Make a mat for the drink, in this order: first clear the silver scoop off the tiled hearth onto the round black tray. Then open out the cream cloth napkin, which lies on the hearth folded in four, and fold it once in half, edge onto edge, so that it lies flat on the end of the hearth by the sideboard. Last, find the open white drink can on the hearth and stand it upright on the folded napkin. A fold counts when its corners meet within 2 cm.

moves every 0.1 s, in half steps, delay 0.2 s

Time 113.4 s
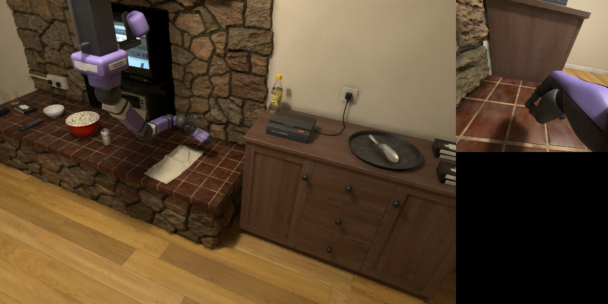C534 R480780688543586529577483438000t509546619i520545618m506538579r492530571l483531563e390731635

Rt502503499i501501500m501498501r500500499
Rm501498500r500500497l501501500
Ri499498499m500498499l501501499
Rt500504499r500499497
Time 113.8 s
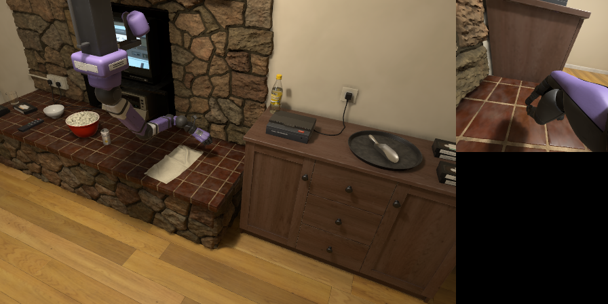C534 R481780688543586529576483438000t512542621i521551620m507535580r492530574l482531566e390731635

R503500498497496500500l501500499
R511504495489484498500t499496501i498506502m500502508r500501506l499501506
R519506491482474496500t499500500i499503501
R521506492479470495500t500501500
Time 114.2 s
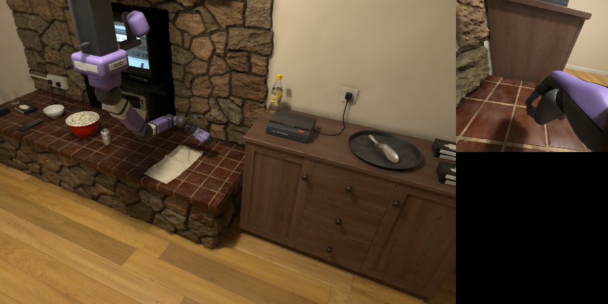C534 R481780688542586529578482440000t512541621i520551620m506535579r492530572l483531564e390731635

R521506492479468495500i500499500
R520506493479468495500i499500500
R520506490479470495500t499503499i499499500
R521506492479470495500t500501499i499500500m500500502
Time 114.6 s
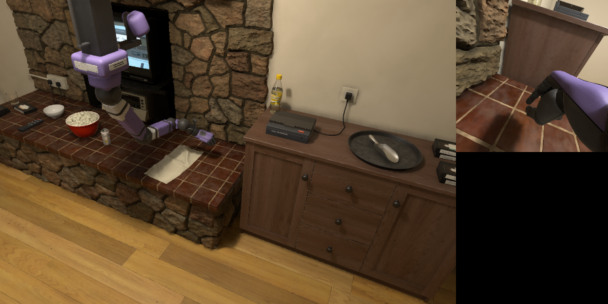C534 R485782686539589524588472462000t512539622i519554621m506536585r492531578l482532570e390734629

R521506495479468495500t500504498i500497499m500498499r500499497l501500498
R520508493479468495500i500497499m500498497r500499496l501499496
R519508491479470495500m500498496r500499496
R517508493479470495500m500498496r500499496l501499497
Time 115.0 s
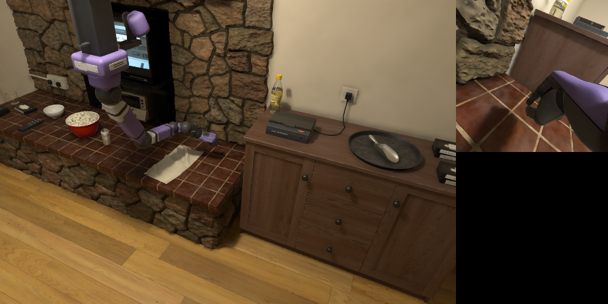C534 R489783685537591519593465487000t512540621i519552620m506536585r492531577l482532569e390737623

R518510494479470495500m500498496r500499496l501500498
R519514491480472497500m500498496l501500498
R521518492485476496500r500500497
R525526490492486499500r500500497
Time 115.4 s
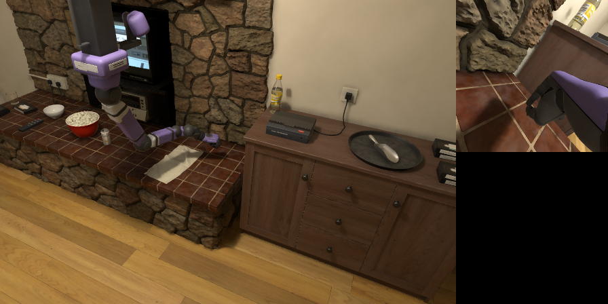C534 R493785683536592512592462513000t512540621i518551620m506535582r492530573l483531565e391739617

R528536487497494500500
R529542489
R526546488
R526548488500498500500
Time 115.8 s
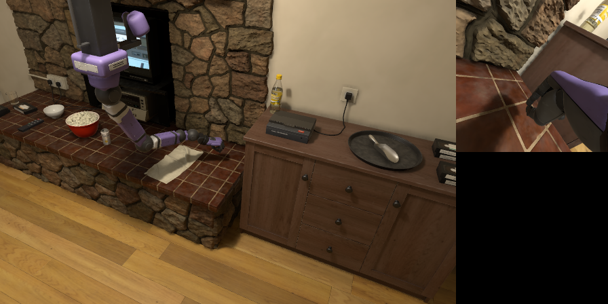C534 R498792681536593510590463523000t512540621i518551620m506535581r492530571l483531564e394738616

R523548488
R525542490
R519534491497500500500
R509518496
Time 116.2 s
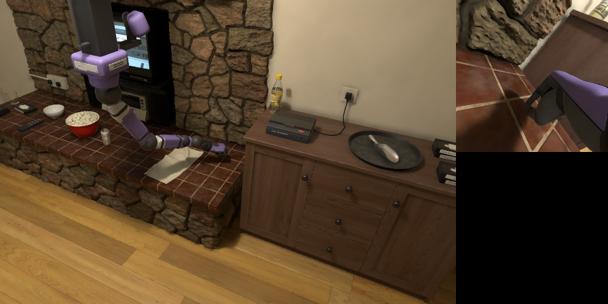C534 R503801678536593511590463524000t512540621i518551620m506535581r492530571l483531564e399736617

R503504500500500500500
hold
R500500500
R500498500
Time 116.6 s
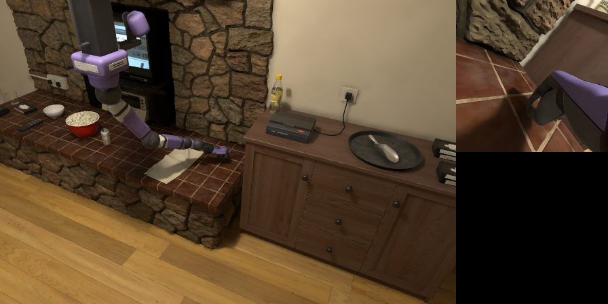C534 R505805678536593510590463524000t512540621i518551620m506535581r492530571l483531564e402734619

R500486500e499488498
R499470498e499470498
R500454500e499458498
R500446500e495458496
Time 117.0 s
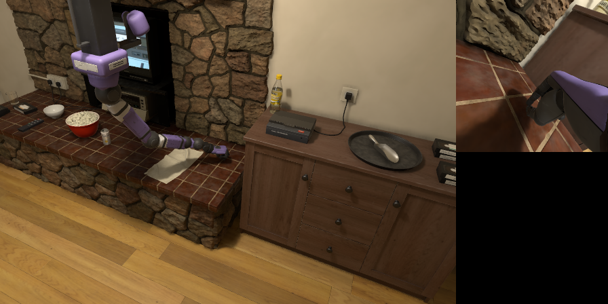C534 R505803678536593510589463524000t512540621i518551620m506535581r492530571l483531564e402734619

R500450500e498458497
R500454500e499458498
R500458500e500458500
R500462500e501456502
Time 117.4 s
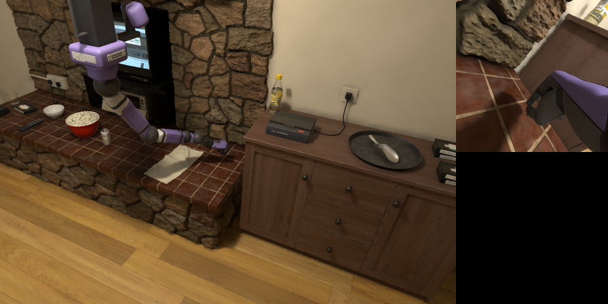C534 R505792677536593510590463524000t512540621i518551620m506535581r492530571l483531564e402725618

R500474500e506454505
hold
hold
hold
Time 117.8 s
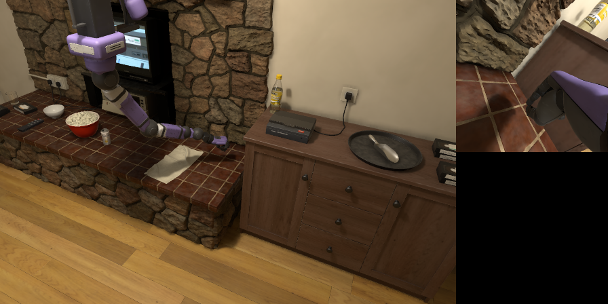C534 R505785678536593510590463524000t512540621i518551620m506535581r492530571l483531564e402716619

hold
hold
R485508469498508504500
R469516436495518506500t499496500i499506502m500500501r499500501l500500502
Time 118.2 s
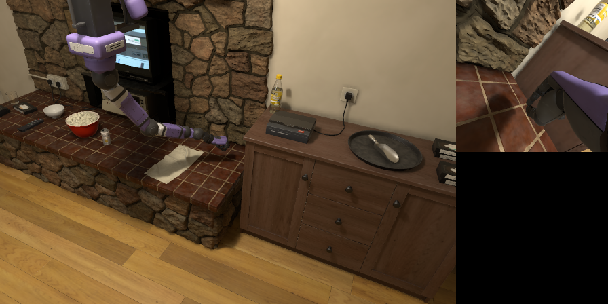C534 R505786678536593510590463524000t512540621i518551620m506535581r492530571l483531564e402715619

R451524412493524510500t499486500i498516503m500501504r499501503l500501504
R445522407494528512500t499482500i497520503m500501506r499500505l499502504
R443518405495530514500t501485501i498516502r500501504l500502504
R437518403495530514500m500501503r500501503l500501502
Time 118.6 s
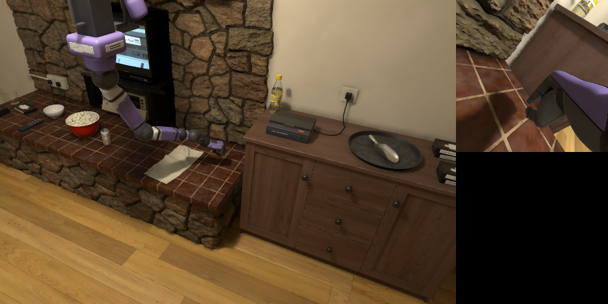C534 R498789664532595502594468514000t511533621i517561622m506535583r491530573l482531565e396719614

R433514405498528514500t502497501r500501502
R429510409501528514500l500500501
R425508411502528516500t502500500l500500503
R420506414503528515500
